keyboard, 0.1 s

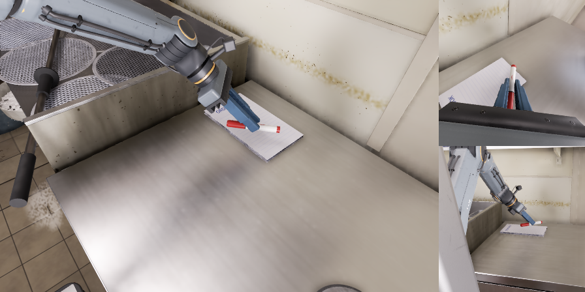R 98 464 543, 68 73 -7, -13 3 -99, 16. Camera 545, 2 71 70, 100 -3 0

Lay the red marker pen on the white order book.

> d3 f9 w21 k1 q4 x14
